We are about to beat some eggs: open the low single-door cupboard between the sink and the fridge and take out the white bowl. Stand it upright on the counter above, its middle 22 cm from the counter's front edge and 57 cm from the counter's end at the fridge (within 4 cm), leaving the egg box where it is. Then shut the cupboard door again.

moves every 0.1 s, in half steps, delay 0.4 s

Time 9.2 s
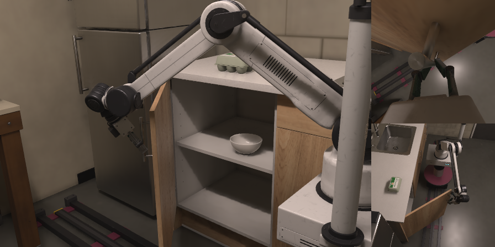C519 R456632577549585520539500408013e528519520

R472500507500502500500
hold
hold
hold
R498500499500500500519
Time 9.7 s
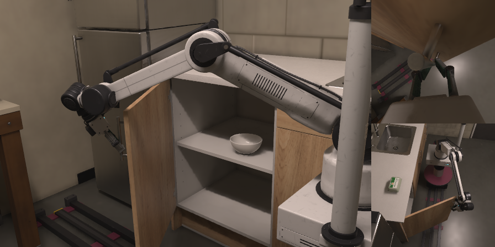C519 R437632581550585518533500406013e516539523

hold
hold
hold
R500500500
hold
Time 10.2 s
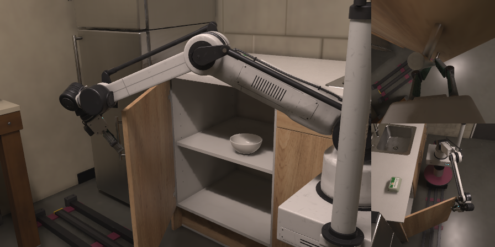C519 R436632581550585518533500406020e516540523

R498500499
R491498496499498502500
R480496490500494500503
R467490473500488500500
R459484456500484500504
R465476430500478500500
R482472409501476498500
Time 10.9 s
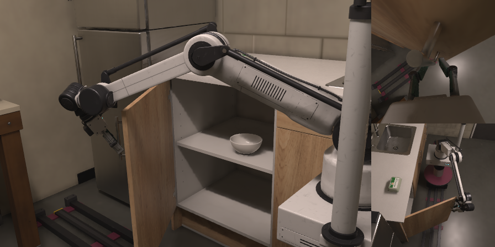C519 R436631581550585518533500406032e516540523

R511472394501474498500
R540474390502476496504
R570478396502478496500
R590482406502480496500
R606484420502484496500
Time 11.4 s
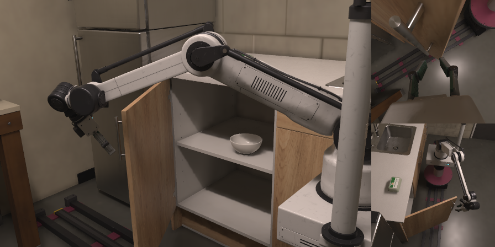C519 R429628571548585524544500410036e514538517

R614488435502486496500
R616492463503488495500
R613496493503492495503
R609500533504494495500
R604502566504498497504
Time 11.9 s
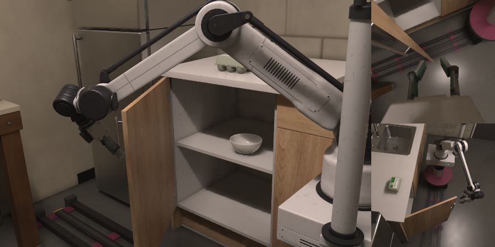C519 R443624550545583533558501419040e525517504

R598504590505500498500
R598506601505502498500
R596508605505500498500
R596508605505500498500
R598506605507500499500
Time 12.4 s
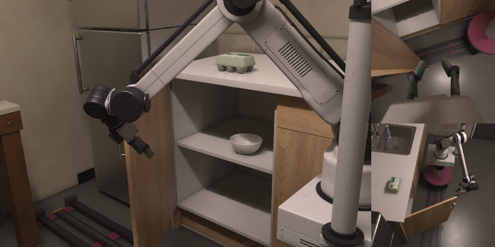C519 R466623550544581538564501423045e537503502

R596506605508500497503
R596506605508500497500
R597506603
R596506605507500499500
R598508605507500499500
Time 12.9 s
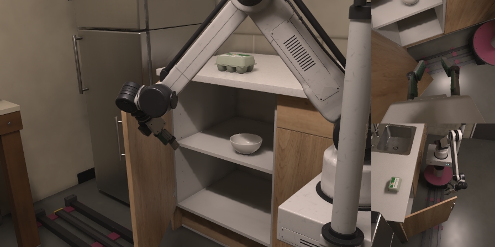C519 R486624571545579541563504423045e546499510

R596508605507500499500
R595506602508500497503
R588506594
R576506582505500498500
R557504561
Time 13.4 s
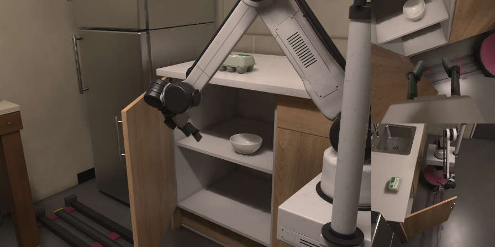C519 R509626595546577545563507423048e555497521

R538502541503500499500
R520500523
hold
hold
hold
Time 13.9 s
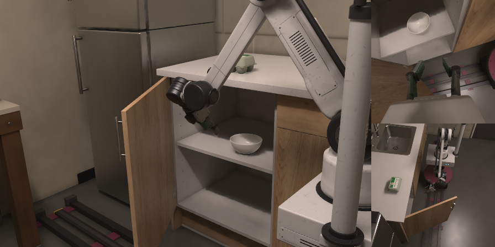C519 R524627612547575547563509423051e559497527

hold
R506506505
R514512513503502499500
R529526532503504499500
R543538548504506500500
R561552567504508500500
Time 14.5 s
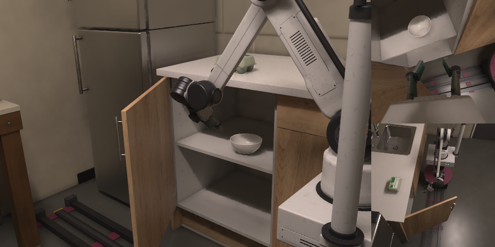C519 R527627615547574547563509423051e560497529

R572562580505510498500
R578568587505512498500
R580570588505512498500
R581568589505512498500
R580568586505512498500
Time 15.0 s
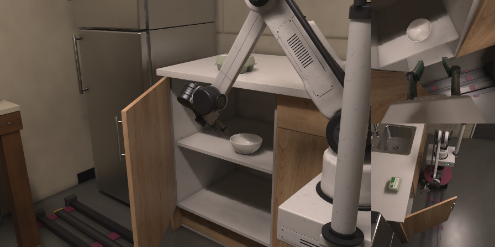C519 R535634624549573548561511421051e560501535

R574562581505510498500
R564554569504508500500
R547540550504506500500
R533526534
R515514519
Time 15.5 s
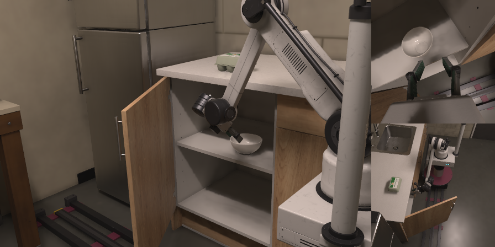C519 R553650644555570545553513416051e561515555

hold
R501502503500502500500
R500500500
hold
hold
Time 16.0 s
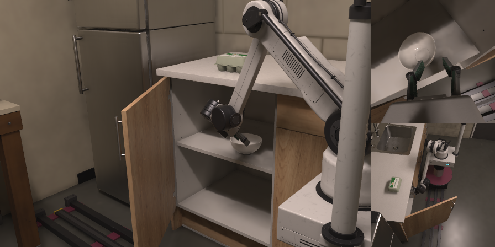C519 R560656651556570545551515415051e563521561

R504504502503502499500
R507510504506508496497
R516520508513516491500
R525532512520524487495
R532540516522530486500
R536542518524530487494
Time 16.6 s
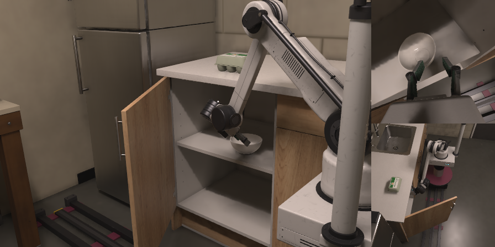C519 R560656652557569545549516414050e562522562

R540540519519526489500
R539536521513518491496
R533530518507510495500
R522520513
R514510507
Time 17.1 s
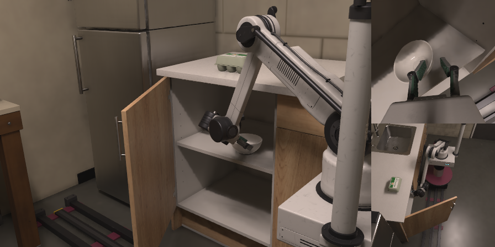C519 R566663654570558543535524410040e559532567

hold
R502502501
R500502500500500500464
hold
R500500500
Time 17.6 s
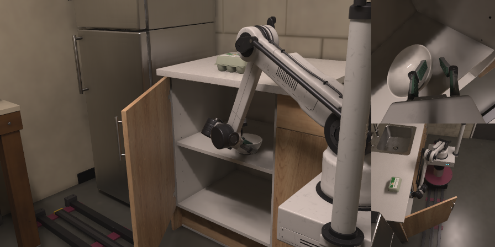C519 R571668657574554541530527409036e559541572

hold
hold
hold
hold
hold
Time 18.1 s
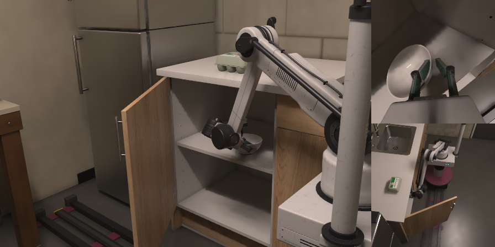C519 R572668657574554541530527409013e559541573

R498496499
R495490496500500500500
R488480488502500501500
R478468476504500500500
R462454459506500501500
R448442443506500501500
R433434427
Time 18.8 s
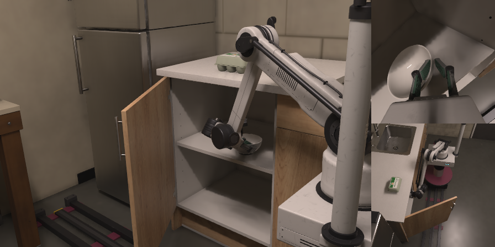C519 R571668657574554540530527409012e559541572

R425428417504500500500
R424424410
R427418409
R436412409
R443406408
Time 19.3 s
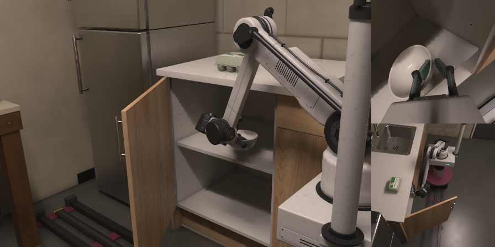C519 R563658649574553542530530409012e556532565

R447404408
R449402408
R449402408
R451400409
R454398411
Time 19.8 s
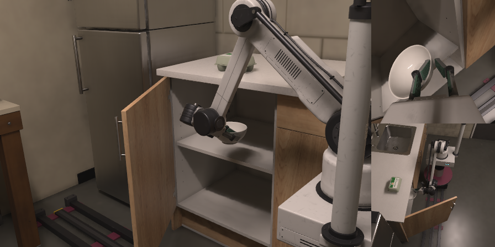C519 R549641629574553542530530410012e551517549

R461396416
R472390426
R486384438
R504374451
R518368462
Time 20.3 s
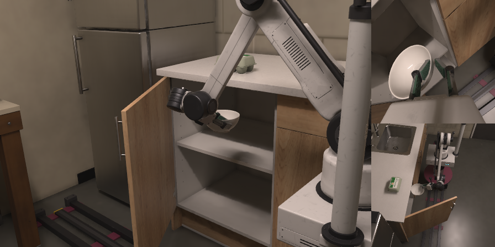C519 R538621610573553542530530410012e554502531

R528366474
R536370482
R546376498
R557384515
R572398535
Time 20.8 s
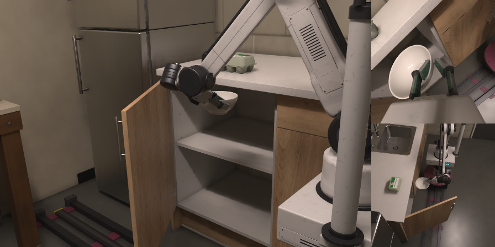C519 R536593597573553542530530409012e571485512

R585414550
R597436561
R605454567
R613474569
R619488571
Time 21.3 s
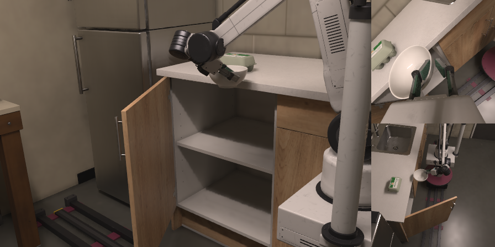C519 R546571598573553542530530409012e586479503

R622496573
R622500573
R622502573
R622504573
R619506571
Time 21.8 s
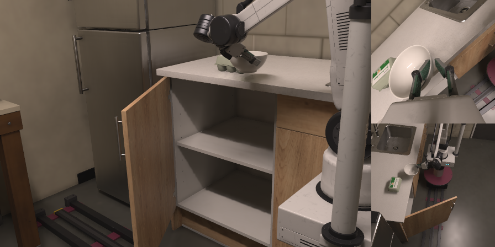C519 R568562611574553542530530409012e597477499

R612510568
R598518559
R585526550
R564532538
R546532529
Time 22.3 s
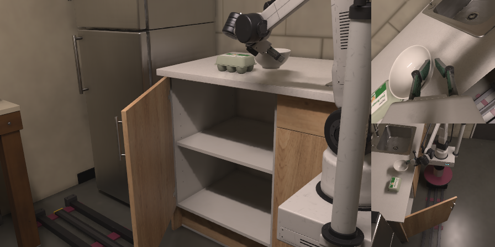C519 R596562628574553542530530409012e601476501

R527526518
R514518511
hold
R504504502
hold
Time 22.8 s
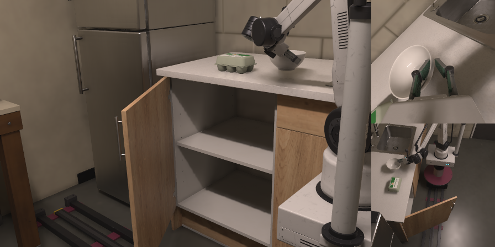C519 R610567637574553542530530409012e602477506

hold
hold
hold
R500502500
R500506500
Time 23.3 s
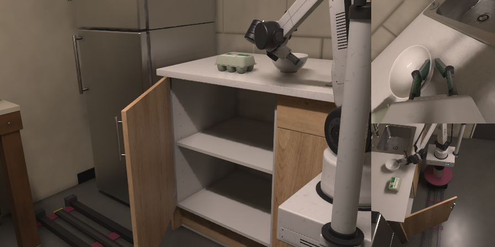C519 R612570638574553542530530410012e602478508

R500510500
R500512500
R498512499
R498512499
R498512499
R500498500
hold
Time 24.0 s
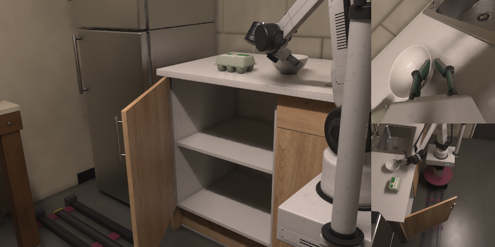C519 R613571638574553542530530410012e601478509

hold
hold
hold
hold
R500500500500500500528
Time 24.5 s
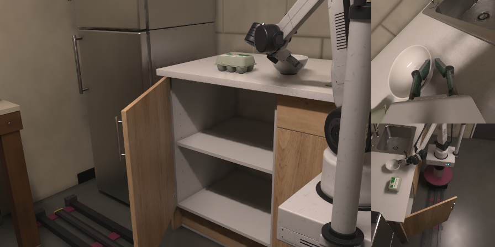C519 R612572638574553542530530410012e601478509

hold
hold
hold
hold
hold
hold
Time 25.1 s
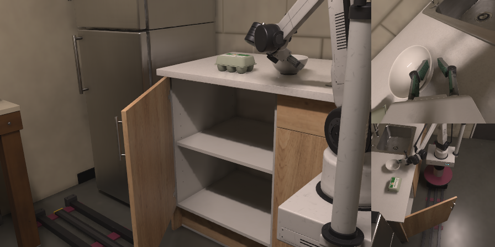C519 R613572638574553542530530410033e601478509

hold
R491492496
R482484491500500500503
R463468480
R445456471500498500500
R422450460496496503500
R403456453492494503500
R386474451487490505500
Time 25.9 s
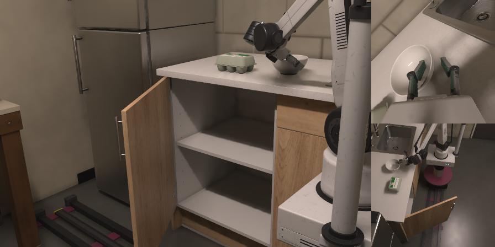C519 R610569637574553542530530410043e601478507

R375490450484486506500
R369504449481484506500
R367510449480482508500
R365514448479482507500
R365514448479482507500
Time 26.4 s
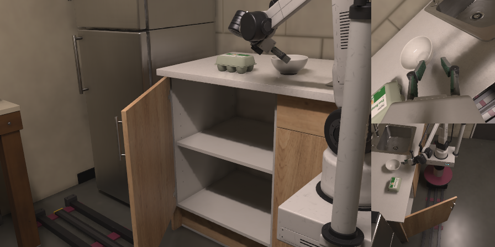C519 R592562628571556543533527410043e601476500

R366518446480482508500
R370524443480484508500
R377534438483488507500
R383544434487490505500
R389554426491492505500
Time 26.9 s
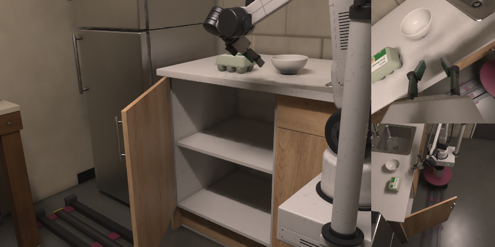C519 R562564616562566543545515412043e597476499

R393560423491492505500
R396562421493494505500
R396564421494494504500
R396564421494496504500
R396564421492494503500
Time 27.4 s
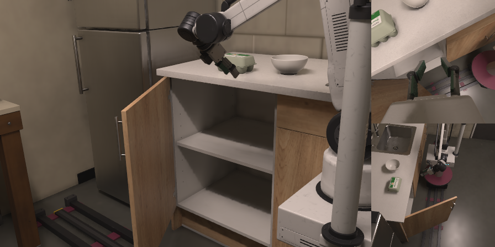C519 R540572604556571541551509414043e591478501

R398564421
R399564420494494504500
R399564420493496505500
R399564420493494505500
R398564421492494503500
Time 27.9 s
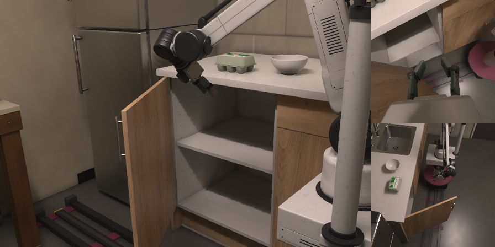C519 R518585587553574541555507416043e580481503

R396564421492494503500
R396562421492496503500
R399562420494496504500
R399562420494494504500
R399564420494494504500
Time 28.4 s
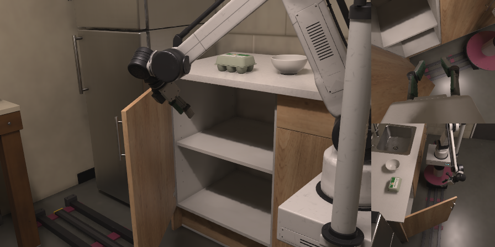C519 R494600569550577540558504419043e562488504

R398564421493494505500
R396562425493496505500
R395556442494498504500
R392548465494500504497
R389536499494506504500
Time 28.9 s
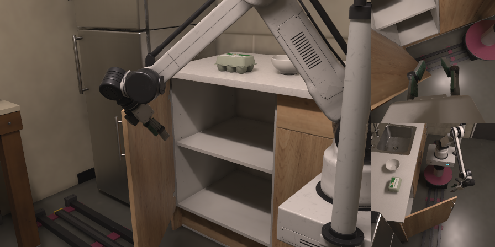C519 R473613552547580538561502421043e545497501

R386526529496510505500
R384520555496514505500
R389518573497516505497
R401518590497518505500
R419520603499520506500
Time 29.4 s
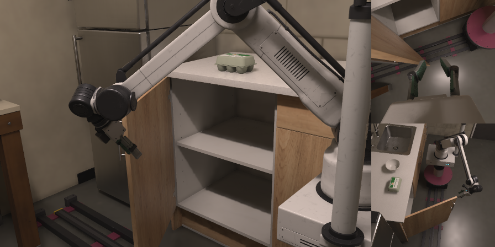C519 R453622545545582535561500421040e532508500

R442522610500522504500
R466524610500522504496
R495524598499522502500
R516522581499520502500
R535518557501518503500
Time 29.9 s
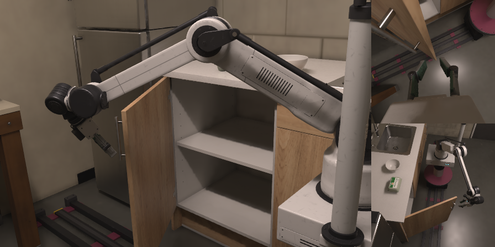C519 R430626563547584526548500413037e516533512

R540514537501514503497
R536510522502510501500
R525506512500506500500
R514504507
hold
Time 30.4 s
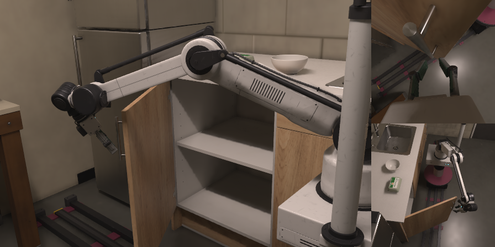C519 R433631579549585519535500406030e515541522

R502500501
R500500500500500500470
hold
R500500500
hold
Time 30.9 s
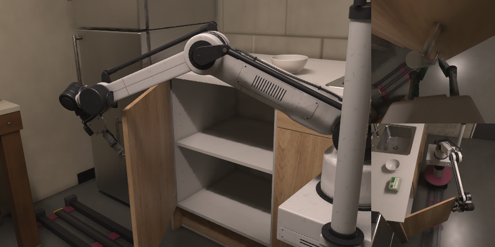C519 R436632581550585518533500406030e516540523

hold
hold
hold
hold
R511500496
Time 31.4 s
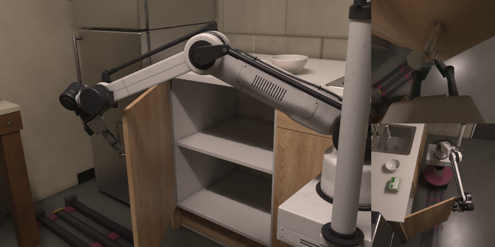C519 R436632581550585518533500406013e516540523

R523500493500498500500
R551500487500496500500
R578500482500494500500
R604500477500490500500
R622500477500488500500
R633500483500488500500
R638500487500490500500
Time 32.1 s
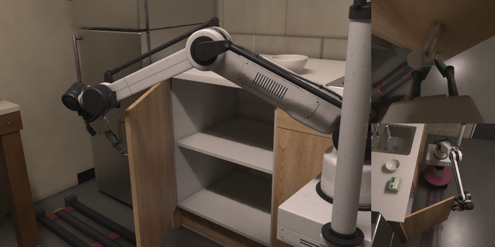C519 R441632580549585519535500406013e520532522

R639498492499490497500
R640498497499488497500
R640498504499488497500
R638498509500488500500
R637498516500488500500
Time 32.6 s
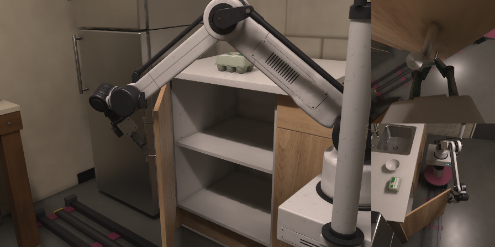C519 R464632576547585523543501410013e532515519

R637498520500488500500
R638498527501488498500
R635498533501488498500
R633498538501488498500
R632498544499488497500
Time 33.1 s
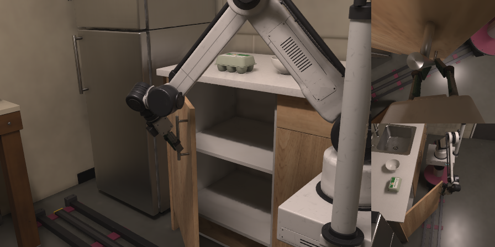C519 R493632577545585527551501414013e547500517

R629498550500488500500
R628498553500488500500
R625498559500486500500
R624500565501488498500
R621500570501488498500
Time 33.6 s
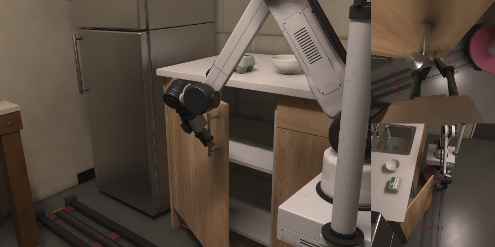C519 R524632584542585532560500420013e564491518

R617500575501488498500
R610500576501488498500
R599500575501490498500
R584498565501492498500
R565498554498494499500
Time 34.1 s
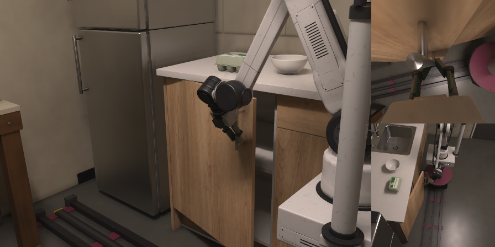C519 R548632596539585536567501426013e574487521

R544498537498496499500
R527498522
R514500511
R508500506500500500500
hold
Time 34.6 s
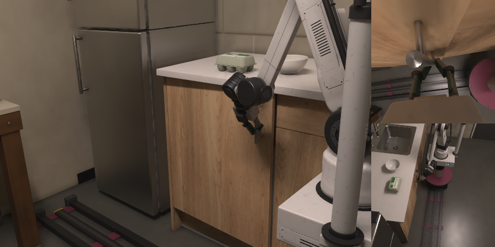C519 R568632611536585539573501432013e584486526

hold
hold
R500500500500500500500
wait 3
R500500500
hold
hold
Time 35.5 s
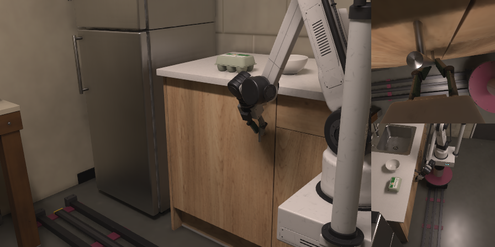C519 R571632613535585539574501432013e585486527

hold
R500500500500500500519
R502500501
R504498502
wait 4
R493498492
R485492481501500498507
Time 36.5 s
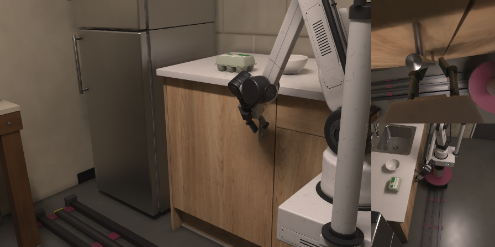C519 R571631613535585539574501433032e585486527

R465480463
R448468446502500496512
R431456426504500497500
R424446418504500495504
R426444419507500495500
R437448429505500494500
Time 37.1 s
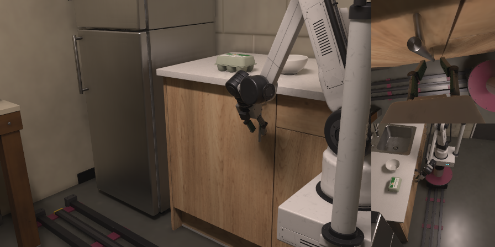C519 R568629610536585539574500432041e585486525

R452462448504500495500
R468474465
hold
R493494492
hold
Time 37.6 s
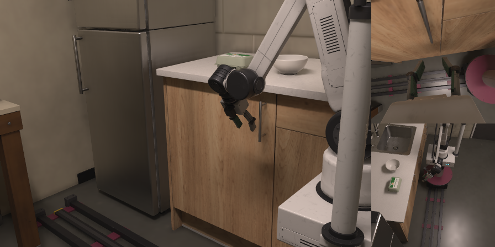C519 R552618593539581543574500433049e585480509

hold
hold
hold
hold
hold
